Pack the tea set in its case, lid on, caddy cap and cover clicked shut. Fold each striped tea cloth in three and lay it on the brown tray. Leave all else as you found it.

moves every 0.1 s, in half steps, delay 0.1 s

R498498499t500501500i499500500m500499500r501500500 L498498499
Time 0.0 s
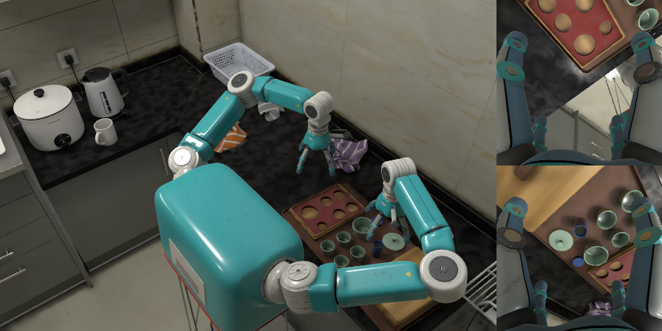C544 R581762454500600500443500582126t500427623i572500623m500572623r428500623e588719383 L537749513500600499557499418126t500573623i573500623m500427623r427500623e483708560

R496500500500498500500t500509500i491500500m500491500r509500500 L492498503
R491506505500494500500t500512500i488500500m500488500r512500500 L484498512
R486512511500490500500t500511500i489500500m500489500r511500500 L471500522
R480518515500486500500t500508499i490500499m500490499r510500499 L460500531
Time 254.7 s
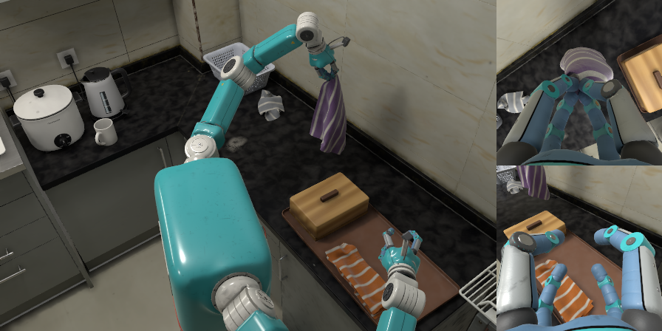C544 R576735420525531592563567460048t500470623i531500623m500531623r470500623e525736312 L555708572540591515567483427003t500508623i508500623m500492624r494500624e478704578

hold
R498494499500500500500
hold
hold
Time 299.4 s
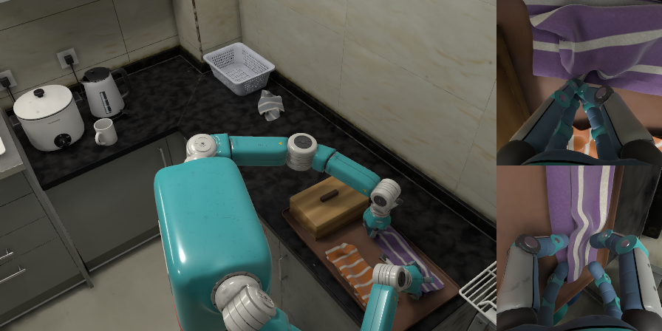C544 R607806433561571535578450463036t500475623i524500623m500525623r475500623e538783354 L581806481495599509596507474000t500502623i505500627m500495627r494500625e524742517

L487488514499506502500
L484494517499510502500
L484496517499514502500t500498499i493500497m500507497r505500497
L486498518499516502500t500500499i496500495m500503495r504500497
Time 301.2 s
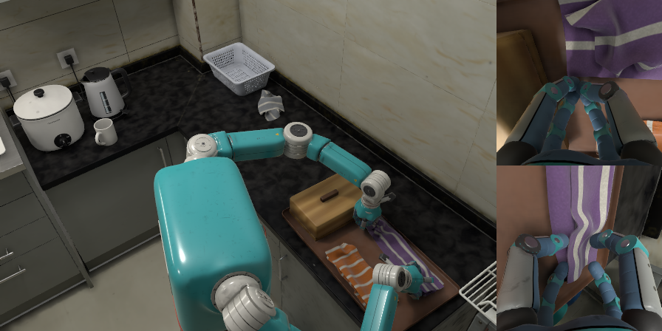C544 R606806433561571535578450463036t500475623i524500623m500525623r475500623e538783354 L576805490495600508592508462000t500504622i508500626m500493624r492500625e522741530

L522484499497490497500i493500496m500508496
L524492495
L524498491498498499500
L521504492t500498498
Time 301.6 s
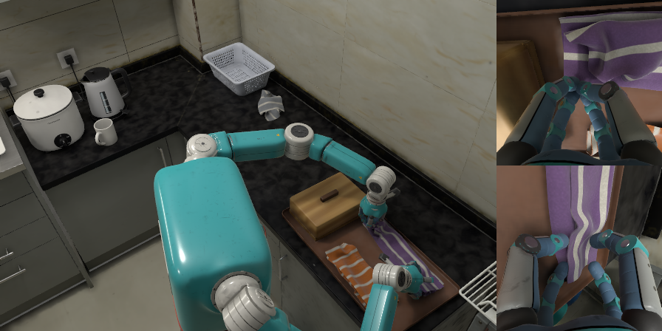C544 R606806433561571535578450463036t500475623i524500623m500525623r475500623e538783354 L581803490496600506594506467000t500504622i508500625m500493624r491500625e523740527

L514510493
L507514494
L503514497t500495499i491500497m500510497
L501514498t500483491i470500483m500530484r526500482
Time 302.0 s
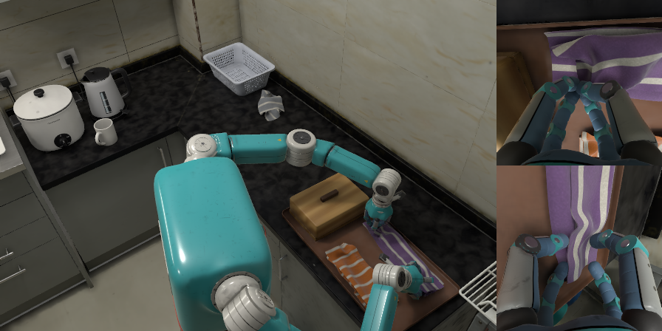C544 R607806433561571535578450463036t500475623i524500623m500525623r475500623e538783354 L584805488496600505595505468000t500504621i508500625m500494624r491500624e524742521

L500510500t500471478i455500461m500546462r539500461
L500506500t500467469i450500444m500551444r544500447
Lt500467469i451500443m500551442r543500448
Lm500551440
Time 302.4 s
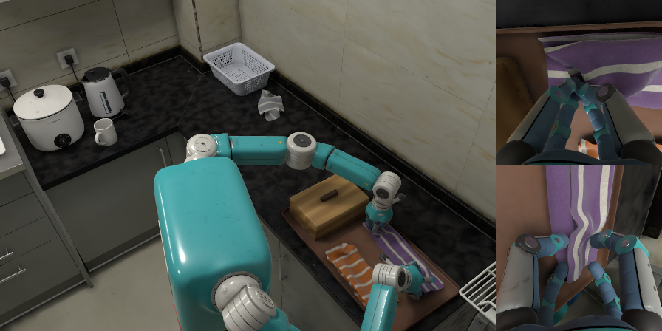C544 R606806433561571535578450463036t500475623i524500623m500525623r475500623e538783354 L585808488496600505595505468000t500501622i506500626m500496627r493500624e524743519

hold
Li451500442r543500448
hold
L495496502i450500442r544500448
L493496506
L490498509t500467469
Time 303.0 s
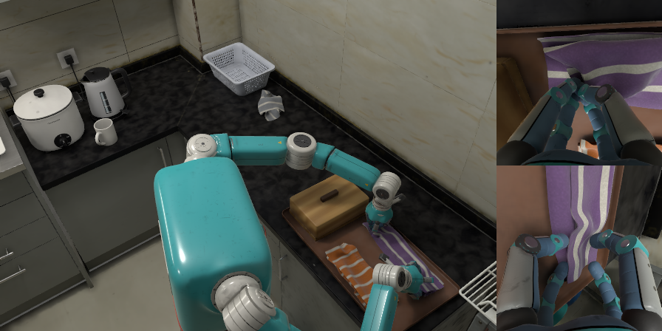C544 R607806433561571535578450463036t500475623i524500623m500525623r475500623e538783354 L585808488496600505595505468000t500501622i506500627m500496627r494500624e524743520

L489498510i450500441
L489498510
L488498512r544500447
L486498511
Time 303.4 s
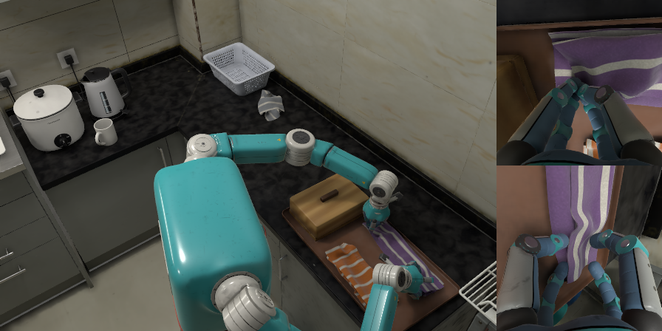C544 R606806433561571535578450463036t500475623i524500623m500525623r475500623e538783354 L583808490496600505595505468000t500501622i506500627m500495627r494500624e523743524

L487496510
L490496509
L492496508
hold
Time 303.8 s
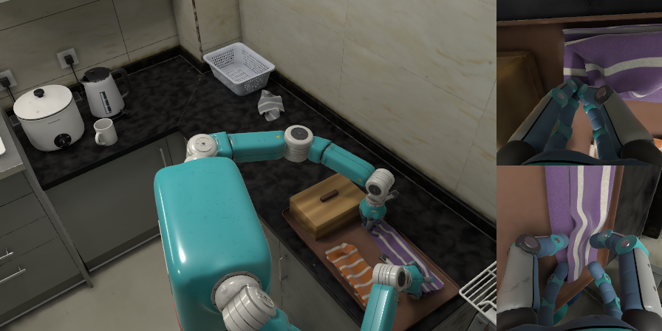C544 R606806433561571535578450463036t500475623i524500623m500525623r475500623e538783354 L581808493496600505595505468000t500501622i506500627m500495627r494500624e522743529

hold
hold
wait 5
Li451500443m500550443
L498486499499498497500t500472474i454500451m500547450r541500456
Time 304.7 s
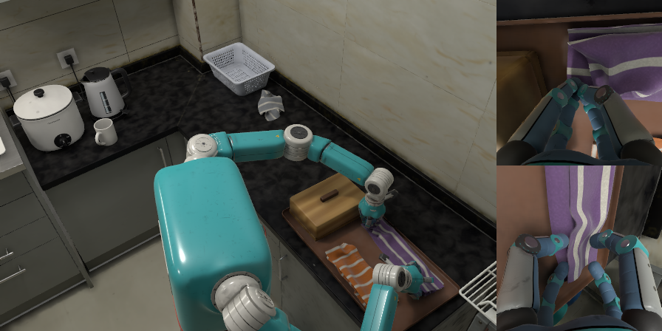C544 R607806433561571535578450463036t500475623i524500623m500525623r475500623e538783354 L580808493496600505595505468000t500501622i506500627m500495627r494500624e522743530

L499474497497494497500t500490489i472500476m500529475r523500480
L502462495493492495500t500511499i500500493m500502492r497500496
L507460488492492494500t500517501i513500497m500486496r488500499
L515472471
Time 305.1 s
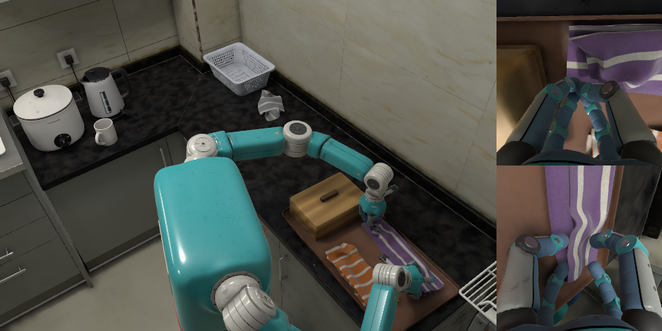C544 R606806433561571535578450463036t500475623i524500623m500525623r475500623e538783354 L581802492499600502596501472000t500505620i508500625m500494624r491500622e522741532

L525484454498498499500i509500500
L531492444i505500500
L534494443
L530494446
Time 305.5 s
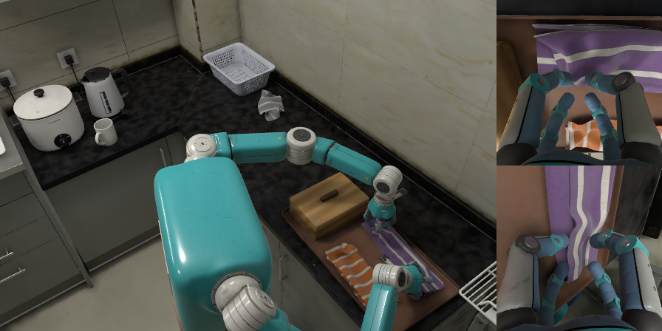C544 R607806433561571535578450463036t500475623i524500623m500525623r475500623e538783354 L587800482500600500596500473023t500518623i518500623m500482623r482500623e524739521

L526496450
L516496468
hold
hold
